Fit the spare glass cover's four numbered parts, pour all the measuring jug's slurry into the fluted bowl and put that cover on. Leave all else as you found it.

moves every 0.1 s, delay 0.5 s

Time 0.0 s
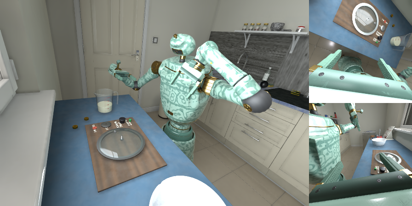C524 R460573500567510426428486432110e468609579 L533557420457590501438470573110e601543375

hold
B500501496
B501505485
B502510470
L500500500 B503514455
B504518442
B505521433
R501499500 B505523427
R501499500 B505523425
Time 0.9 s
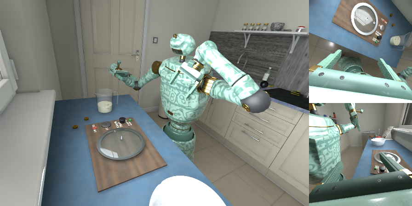C524 R461573502565510424426486434110e470609580 L531557420457590502440470574110e599543374

B505523426
B505522430
B504520438
B503516449
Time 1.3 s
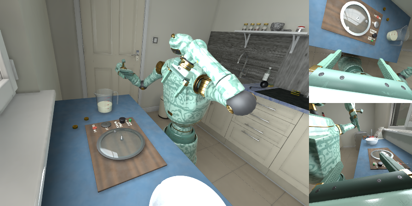C524 R463574515551510414416486448110e484609589 L518557422459591510454470584110e579543366

L501499500 B502511463
B502507478
hold
hold
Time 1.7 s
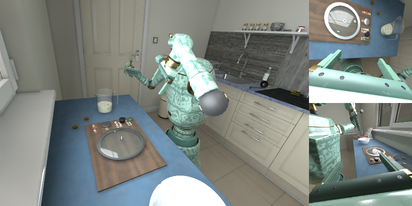C524 R469573530532510406407486467110e505609598 L503557427462591518473470591110e551543359

hold
hold
hold
L496503499499503501500
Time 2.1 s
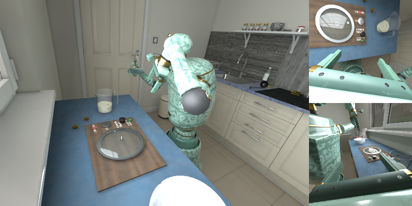C524 R472573536522510403404486476110e517609601 L497557431464591522481470594110e535543358

L491508498497507501500
L481516497494512502500
L472523496491517504500
L465530495489523505500
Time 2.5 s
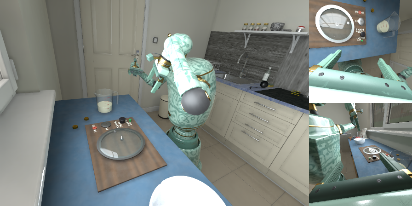C524 R472573536523510403404486476110e517609601 L497557430463591522481470594110e535543358

L461533494487527506500
L458535493486530506500
L457535493485531506500
L457535493484533506500
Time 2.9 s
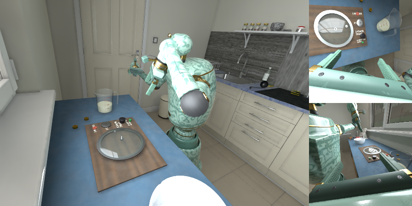C524 R472573536523510403404486476110e517609601 L491562430464591521494475597110e534545358

L457534493484534507500
L458532494483535507500
L460531494483535506460
L462529495483536505460
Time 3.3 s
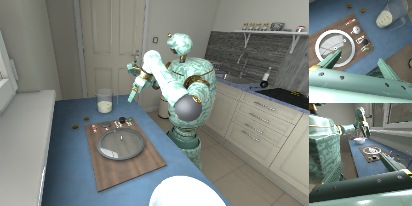C524 R472573536523510403404486476110e517609601 L475576428464592518534495594110e530551359

L464527495483536505460
L466524496482536505470
L469521496483536505500
L472519497483537504500
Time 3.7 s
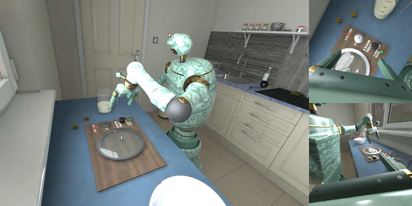C524 R472573536523510403404486476110e517609601 L457591425464592514574519565110e524555363

L474517497483537503500
L476514498482537503500
L478511498482536503500
L482509499483536502500
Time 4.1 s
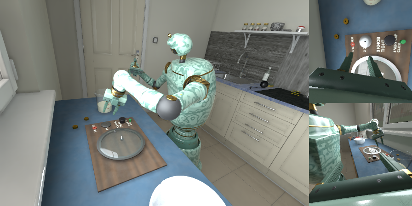C524 R472573536523510403404486476110e517609601 L442602424464593510593535513044e516556368

L484507499483536501500
L487504500483537501500
L489502500483536501500
L492500501484534500500
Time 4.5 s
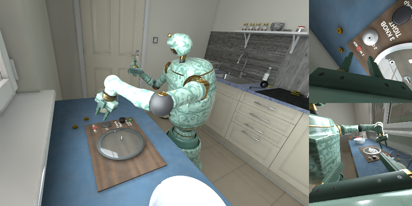C524 R472573536523510403404486476110e517609601 L432610423464593506583535456044e509556373

L494501501486531500500
L497501501489523500500
L499503500493515500500
L499503500496508500500
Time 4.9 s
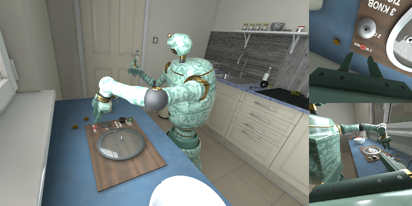C524 R472573536523510403404486476110e517609601 L425612423464593502547520414044e504553378

L500502500
L501501500
L501501500
hold
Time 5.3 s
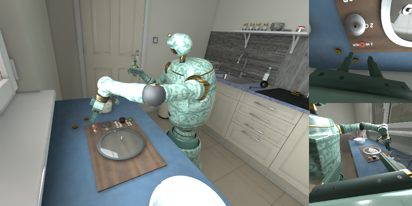C524 R472573536523510403404486476110e517609601 L423613423464593498510502400044e501551382

hold
hold
hold
hold
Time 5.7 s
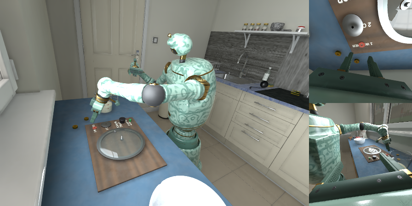C524 R472573536523510403404486476110e517609601 L423614423463593498505500400044e501551382

L501498500
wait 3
L500504500
L499510500
L498519500
L498525500
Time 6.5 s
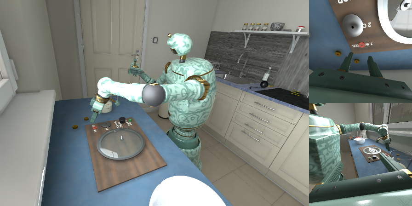C524 R472573536523510403404486476110e517609601 L423614423463593498505500400044e501551382

L498525500
L499520500
L500512500
L500506500
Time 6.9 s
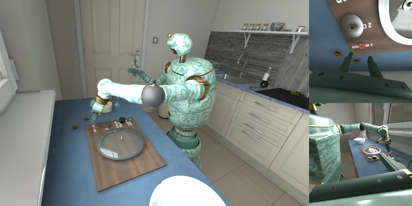C524 R472573536523510403404486476110e517609601 L422617423464593498505500400044e501552382

hold
hold
L501499500500500500460
L501499500500500500460
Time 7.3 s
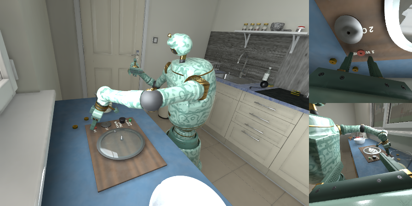C524 R472573536523510403404486476110e517609601 L422627423464593498505500400044e500557384

L501499500500500500468
hold
hold
hold
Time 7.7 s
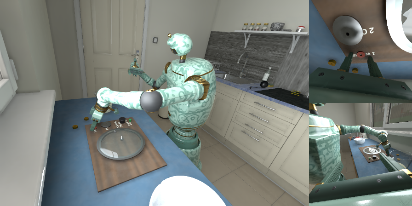C524 R472573536523510403404486476110e517609601 L422628423463593498505500400044e499558384

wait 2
L501496500
L502491499
L508484496500499500500
L515477492500498500500
L525473486500496500500
L533472481500494500500
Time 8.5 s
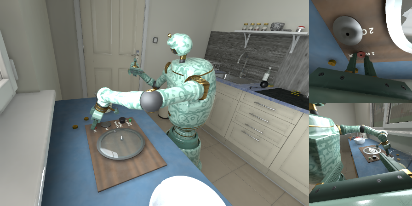C524 R472573536523510403404486476110e517609601 L422628423464593498505500400022e500558384

L541476477500492499500
L546481474500491499500
L549488472500491499500
L550492471500491499500
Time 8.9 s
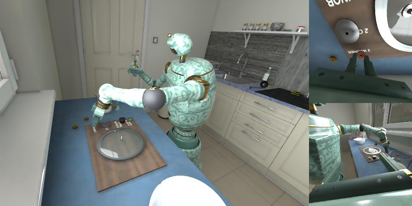C524 R472573536523510403404486476110e517609601 L426620421463593497507500400022e502554380

L548495473500491499500
L543496476500492500500
L534499481500494499500
L524501487500495499500
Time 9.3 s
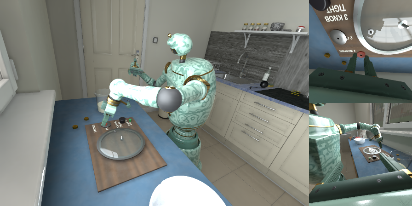C524 R472573536523510403404486476110e517609601 L442611410464593493518500402022e515548369

L512503493
L504503497
L501503499
L501501500
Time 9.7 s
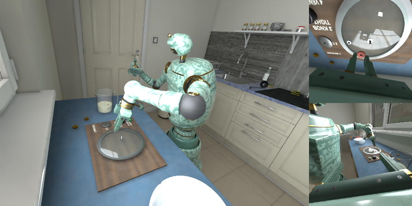C524 R472573536523510403404486476110e517609601 L461609399464593490530501404022e533548358

hold
hold
hold
L501503500
